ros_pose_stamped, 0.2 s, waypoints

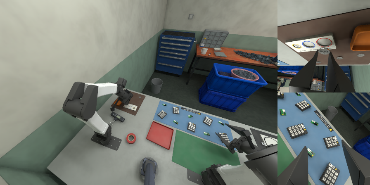R 295 -358 121, 75 46 -47, 66 -53 53, 75. L 358 284 37, 45 -23 -86, 51 86 3, 24. Camera -82 26 647, 68 23 -69, 32 -95 0
right_pose: {position: {x: 0.2953, y: -0.3576, z: 0.1209}, orientation: {x: 0.708, y: 0.484, z: 0.514, w: 0.025}}
right_gripper: {position: 0.0750}
left_pose: {position: {x: 0.3581, y: 0.2835, z: 0.0365}, orientation: {x: 0.258, y: 0.930, z: -0.055, w: 0.254}}
left_gripper: {position: 0.0236}

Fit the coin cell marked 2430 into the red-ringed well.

left_pose: {position: {x: 0.3575, y: 0.2839, z: 0.0298}, orientation: {x: 0.262, y: 0.932, z: -0.057, w: 0.245}}
left_gripper: {position: 0.0219}
